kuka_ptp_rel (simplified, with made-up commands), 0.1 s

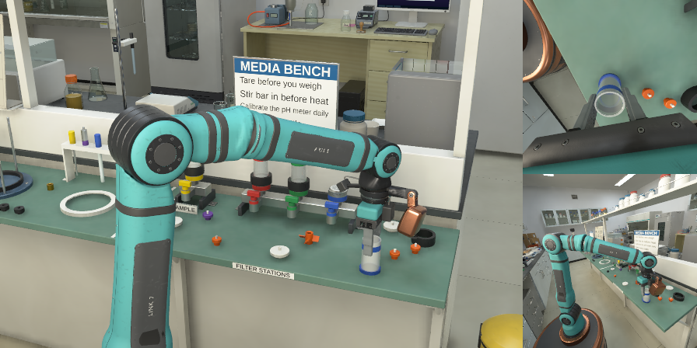R joints 38 2 107 0 70 60, 536 -367 67, 0 0 -100, 99 -13 0, 43. Camera -781 -561 796, 87 31 -38, 33 -94 -1

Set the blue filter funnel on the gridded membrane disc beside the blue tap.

PTP_REL {A1 -0.06, A2 -0.47, A3 -1.13, A4 0.00, A5 1.58, A6 0.06}
GRIP(39.3)
